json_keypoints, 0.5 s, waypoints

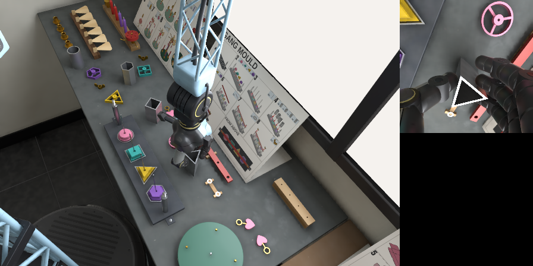R 316 -413 73, 4 -2 -100, 93 -36 4, 25, tips 0 -24 175, 30 21 177, 0 24 178, -30 24 178. Camera -172 -514 905, 57 9 -82, 23 -97 6
{"arm": {"points": [311.5, -411.1, 192.9, 295.3, -405.3, 72.1, 336.9, -421.2, 74.0], "thumb": [0.0, -24.3, 175.0], "index": [30.3, 20.7, 177.1], "middle": [0.0, 23.7, 178.1], "ring": [-30.3, 24.2, 177.8]}}

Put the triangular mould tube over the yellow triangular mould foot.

{"arm": {"points": [311.5, -411.4, 215.3, 302.5, -408.3, 94.8, 329.8, -418.8, 96.0], "thumb": [0.0, -17.1, 173.1], "index": [30.3, 18.5, 177.1], "middle": [0.0, 16.7, 176.3], "ring": [-30.3, 18.7, 176.8]}}
